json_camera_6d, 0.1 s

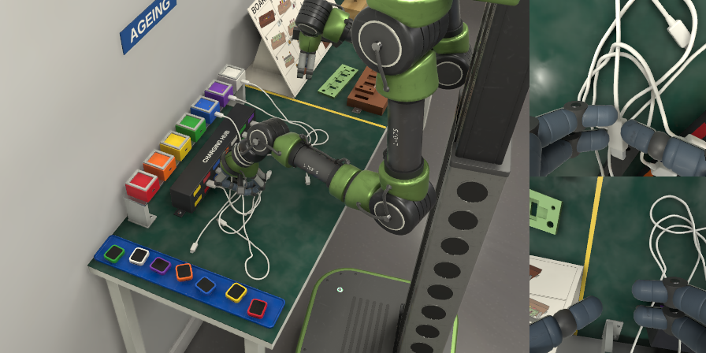R 110 -287 1850, -8 69 72, -12 71 -69, 23, tips 0 -21 129, 12 19 130, -12 19 130. L -56 36 1694, 3 56 83, -100 -1 4, 5, tips 0 11 127, 12 -9 129, -12 -13 131. Base. Camera 1292, 0 -69 -72
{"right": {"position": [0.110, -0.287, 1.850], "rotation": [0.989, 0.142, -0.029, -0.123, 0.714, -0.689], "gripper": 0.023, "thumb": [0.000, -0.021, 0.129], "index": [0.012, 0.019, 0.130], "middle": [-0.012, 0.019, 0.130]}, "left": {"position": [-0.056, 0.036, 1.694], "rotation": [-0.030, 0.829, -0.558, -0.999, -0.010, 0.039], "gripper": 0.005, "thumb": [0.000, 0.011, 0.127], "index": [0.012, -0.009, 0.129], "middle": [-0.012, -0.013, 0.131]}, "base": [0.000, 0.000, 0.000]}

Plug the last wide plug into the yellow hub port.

{"right": {"position": [0.110, -0.287, 1.850], "rotation": [0.989, 0.142, -0.029, -0.123, 0.714, -0.689], "gripper": 0.023, "thumb": [0.000, -0.021, 0.129], "index": [0.012, 0.019, 0.130], "middle": [-0.012, 0.019, 0.130]}, "left": {"position": [-0.068, 0.035, 1.680], "rotation": [0.135, 0.802, -0.582, -0.984, 0.175, 0.013], "gripper": 0.000, "thumb": [0.000, 0.010, 0.127], "index": [0.012, -0.008, 0.129], "middle": [-0.012, -0.009, 0.129]}, "base": [0.000, 0.000, 0.000]}
